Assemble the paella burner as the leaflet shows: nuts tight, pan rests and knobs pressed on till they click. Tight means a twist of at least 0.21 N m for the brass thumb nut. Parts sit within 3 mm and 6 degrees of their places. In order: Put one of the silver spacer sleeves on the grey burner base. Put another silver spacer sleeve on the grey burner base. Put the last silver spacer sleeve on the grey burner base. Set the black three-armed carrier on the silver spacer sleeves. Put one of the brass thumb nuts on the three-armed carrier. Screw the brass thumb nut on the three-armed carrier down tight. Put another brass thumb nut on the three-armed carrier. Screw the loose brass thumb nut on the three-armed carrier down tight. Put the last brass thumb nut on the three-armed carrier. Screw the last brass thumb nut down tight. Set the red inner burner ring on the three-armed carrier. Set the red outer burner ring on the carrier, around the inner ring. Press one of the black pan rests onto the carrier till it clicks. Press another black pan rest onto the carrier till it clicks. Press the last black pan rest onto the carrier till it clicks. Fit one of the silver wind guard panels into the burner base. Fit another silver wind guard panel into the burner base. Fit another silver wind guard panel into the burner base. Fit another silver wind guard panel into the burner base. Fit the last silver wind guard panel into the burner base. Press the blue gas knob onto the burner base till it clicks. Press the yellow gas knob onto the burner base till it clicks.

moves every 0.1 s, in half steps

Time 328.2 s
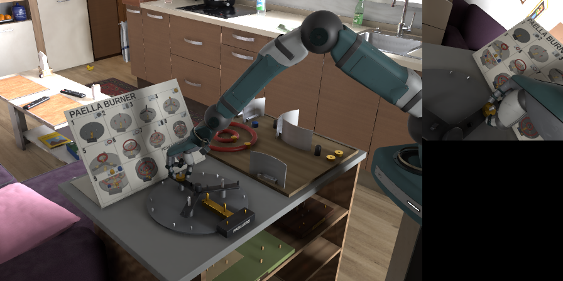C528 R475668520500600500406500534011t505529623i518566625m506545569e561552493

Rt512498501i496503500
Rt512495501i497506500
Rt508495501
Rt496498500i505502500
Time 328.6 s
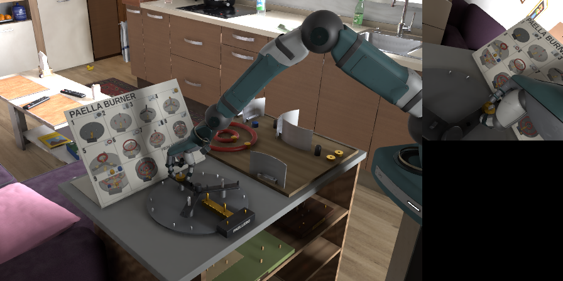C528 R475668521500600500406500535019t516524624i515571625m506545569e562552493

R502500503500500500500t487502500i513498500
R501500502t483507500i517494500
Rt487509500i513492500
Rt496510499i504491499
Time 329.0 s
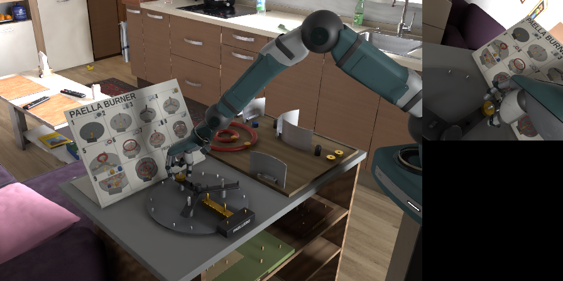C528 R476668521500600500406500535009t498531625i533565625m506545569e562552493

Rt506512499i496488498
Rt511514498i492486496
Rt512508499i493490497
hold
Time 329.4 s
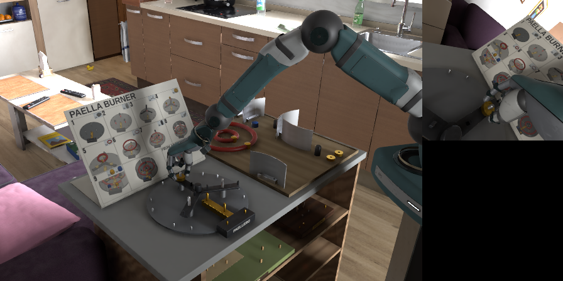C528 R476668521500600500406500535003t501535624i530561625m506545569e562552493

Rt512507498i493490496
Rt514508498i493491496
Rt515508498i492491496
Rt517509498i492491496
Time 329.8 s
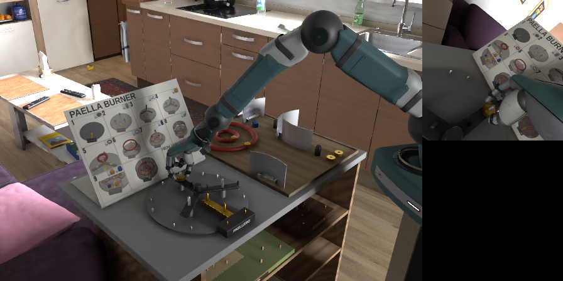C528 R475668520500600500406500534008t502532623i524564625m506545569e562552493

Rt518510497i492490496
Rt516513496i494488496
Rt516513496
Rt511512497i499487497
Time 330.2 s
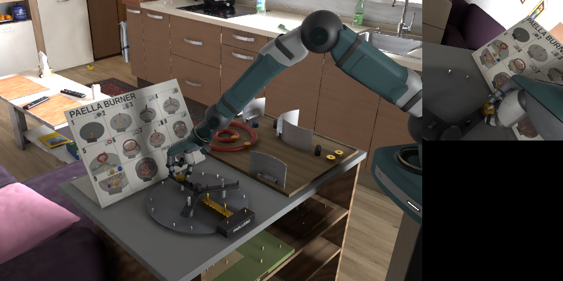C528 R475668521500600500406500534011t507530623i516566625m506545569e562552493

Rt510505499i500495499
Rt510496501i499503500
Rt510494501i499505500
hold
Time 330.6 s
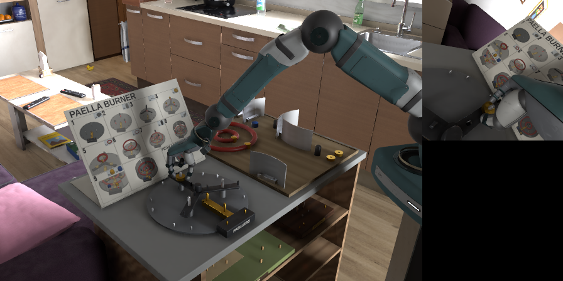C528 R475668521500600500406500535017t516526624i515570625m506545569e562552493

Rt501498500
Rt499499500
hold
Rm500500501
Rt499499500i500499500m500499504
hold
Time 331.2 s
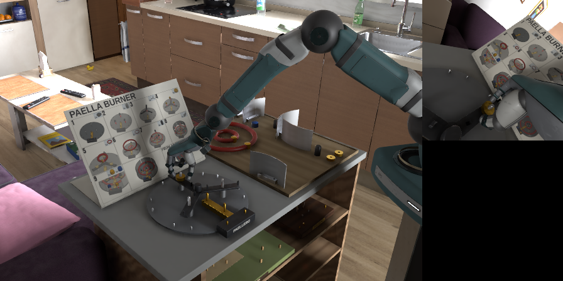C528 R476668521500600500406500535020t516523624i515572625m506544572e562552493

Rt499495500i500504500m500499504
Rt499494500m500500502
Rm500500501
Rt500498500
R500498500
